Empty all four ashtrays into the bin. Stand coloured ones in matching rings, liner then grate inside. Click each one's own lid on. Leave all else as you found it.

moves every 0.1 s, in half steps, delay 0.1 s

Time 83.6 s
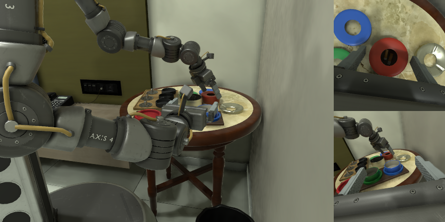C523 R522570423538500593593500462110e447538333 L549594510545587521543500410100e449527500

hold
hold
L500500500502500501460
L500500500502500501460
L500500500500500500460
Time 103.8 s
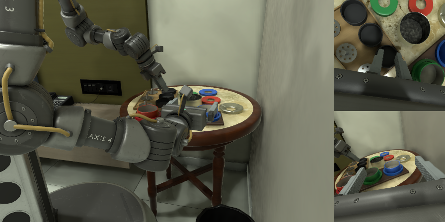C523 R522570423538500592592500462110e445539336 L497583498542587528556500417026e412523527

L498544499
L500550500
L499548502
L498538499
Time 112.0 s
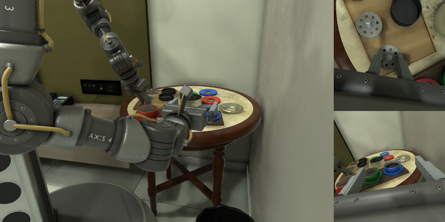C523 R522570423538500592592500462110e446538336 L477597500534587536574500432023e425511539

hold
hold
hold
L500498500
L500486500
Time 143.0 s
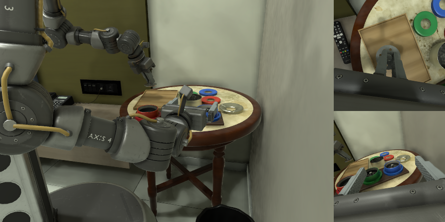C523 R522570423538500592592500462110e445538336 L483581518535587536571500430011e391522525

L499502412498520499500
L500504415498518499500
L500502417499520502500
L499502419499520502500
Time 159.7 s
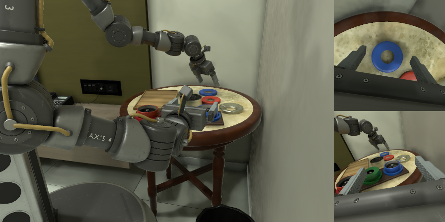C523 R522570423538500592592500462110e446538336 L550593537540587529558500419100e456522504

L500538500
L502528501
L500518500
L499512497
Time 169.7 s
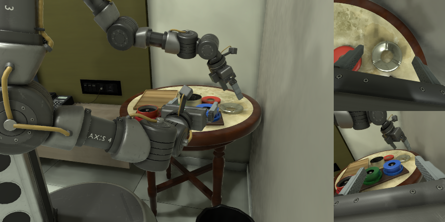C523 R522569423538500592592500462110e446538336 L565587484548587513526500403110e463523485

L498552499
L500544500
L500536500
L500530500
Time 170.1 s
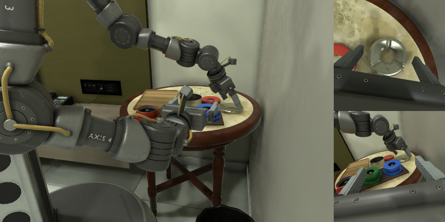C523 R522569423538500592592500462110e446538336 L565597484548587513526500403110e466521483

L500520500
L500512500
hold
hold
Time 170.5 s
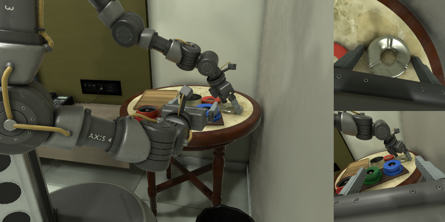C523 R522570423538500592592500462110e446538336 L565600484548587513526500403110e468520482

hold
L500500500500500500460
L500500500500500500460
L500500500500500500460
hold
L498500499500500500460
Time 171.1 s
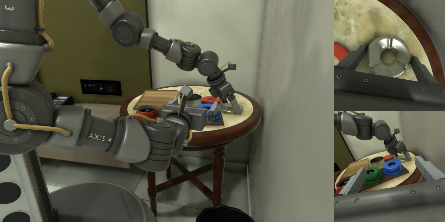C523 R522570423538500592592500462110e446538336 L565600484548587513526500403098e468520482

L500500500500500500490
L500494500500500500490
L500482500500500500490
L497464501
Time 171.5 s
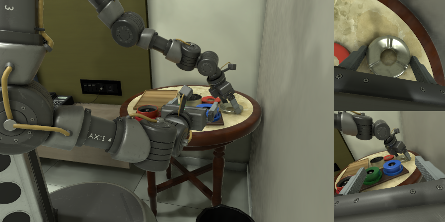C523 R522570423538500592592500462110e446538336 L565599484548587513526500403098e468520482

L497440503e472520514
L478432510500498500500
L448440519500494500500
L423458530500492500500
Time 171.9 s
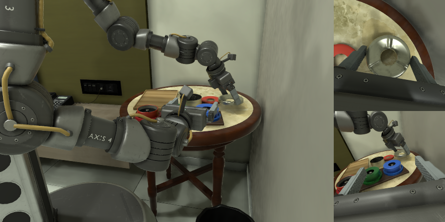C523 R522570423538500592592500462110e446538336 L562587485548587513527500404098e457527487

L410476535500490500500
L408492536499490502500
L406500535501490503500e410528521
L408504534502490501500
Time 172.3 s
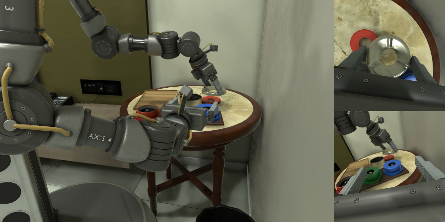C523 R522569423538500592592500462110e446538336 L544582492547587516533500406098e438534493

L417504529500490500500
L435504524500492500500
L455502517
L475500511500498500500
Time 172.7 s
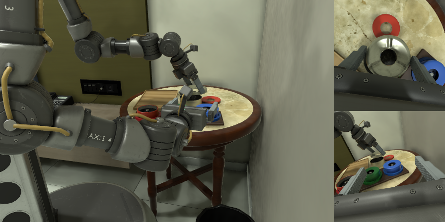C523 R522569423538500592592500462110e446538336 L528583498546587520539500408098e425536497

L489500504
hold
hold
hold
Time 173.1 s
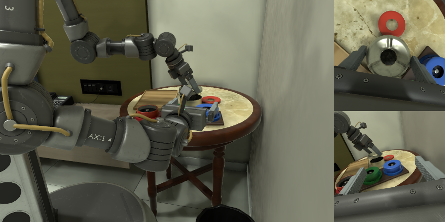C523 R522570423538500592592500462110e446538336 L526583498546587520540500408098e423536497

L500510500
L500522500
L500530500
L500530500
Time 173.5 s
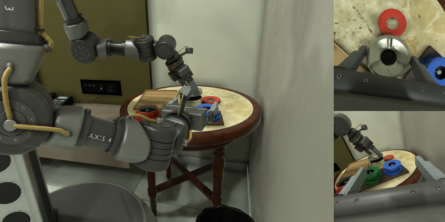C523 R522570423538500592592500462110e445538336 L526586499546587520540500408098e423536498

L500526500e502502495
L500522500
L501514498
L500508500500500500512
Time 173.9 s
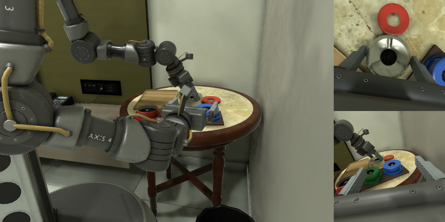C523 R522570423538500592592500462110e445538336 L526592498546587520540500408098e424536497

L500504500
hold
hold
L500498500
L500486500
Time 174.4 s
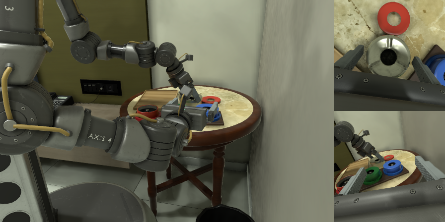C523 R522570423538500592592500462110e445538336 L526592498546587520540500408110e424536497

L502474501
L503470503
L503474503500498500460
L502482501500500500460
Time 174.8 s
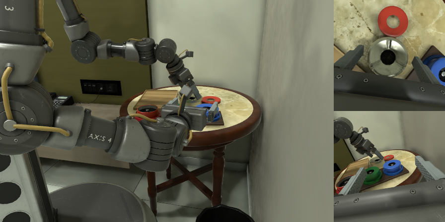C523 R522570423538500592592500462110e445538336 L526587499546587520540500408110e424536497

L503492499500500500460
L500498500500500500460
L500500500500500500468
hold
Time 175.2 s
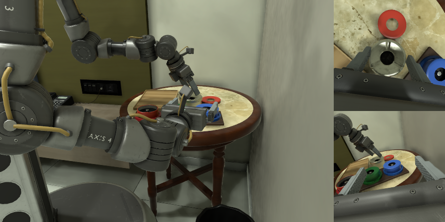C523 R522570423538500592592500462110e445538336 L527586499546587520540500408066e424536497

hold
hold
hold
L500510500
L500520500
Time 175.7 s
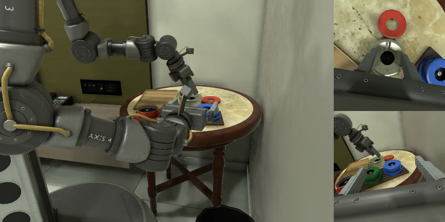C523 R522570423538500592592500462110e445538336 L527586499546587520540500408055e424536497

L500522500
L500520500
L502518501
L499520502
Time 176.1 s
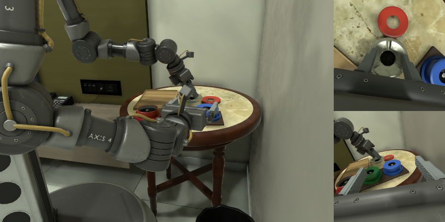C523 R522569423538500592592500462110e445538336 L527589499546587520540500408055e425536498

L499526502e503502493
L501528503
hold
L501526503
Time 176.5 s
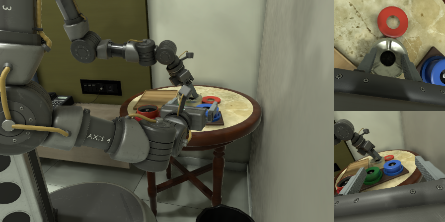C523 R521569423538499592592500462110e446538336 L527590499547586520540500408056e425536497

L499518502500500504497
L499508502500500504509
L497496501
L498484499
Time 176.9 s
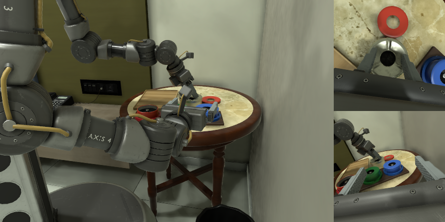C523 R522570423538500592592500462110e446539336 L527590499546587520540500408054e425536497

L498476499
L500476500
L499488502
hold
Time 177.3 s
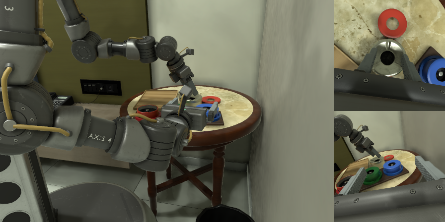C523 R522569423538500592592500462110e445538336 L527586499545587520540501408055e425536498

L500500500
hold
L502498501500500500540
L507490503498500499540
L520484509498498499540
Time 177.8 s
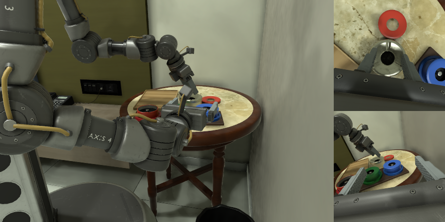C523 R522569423538500592592500462110e445538336 L527585499545587520540500408061e425536497

L546482520500498500539
L570486531500496500500e567486492
L580492537500496500500e579480494
L578498537500496500500e578476497
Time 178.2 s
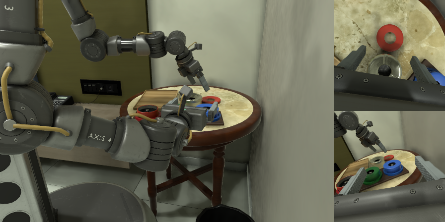C523 R522569423538500592592500462110e445538336 L540582505545587521542500409100e437533496

L560500529
L540500518
L517500510
hold
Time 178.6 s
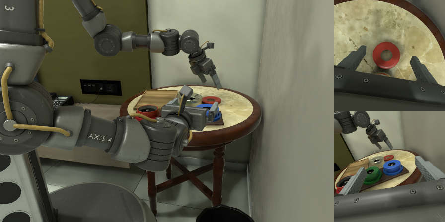C523 R522569423538500592592500462110e445538336 L549582509545587521543500410100e447530496

L498500499
hold
hold
hold
L500512500
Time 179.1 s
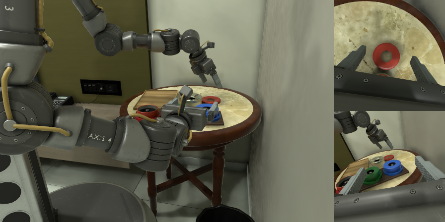C523 R522570423538500592592500462110e445538336 L549582509545587521543500410100e447530496

L500524500
L500540500
L500550500
L500552500
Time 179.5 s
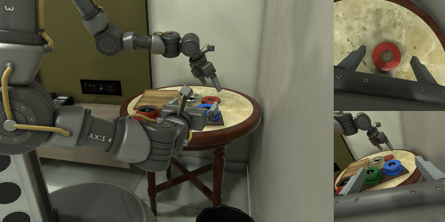C523 R522569423538500592592500462110e445538336 L549588509545587521543500410100e448529496

L500546500
L500536500
L499528502
L498518499
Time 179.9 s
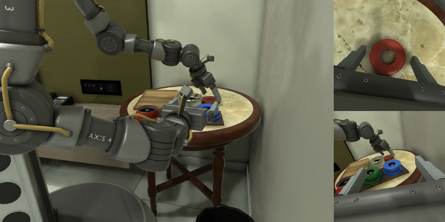C523 R522570423538500592592500462110e445538336 L549597509545587521543500410100e450529496

L498512499
L500506500
hold
hold
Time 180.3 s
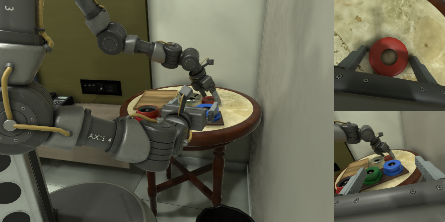C523 R522570423538500592592500462110e445538336 L549600510545587521543500410100e450529495

L500500500500500500460
L500500500500500500460
L500500500500500500460
L500500500500500500460
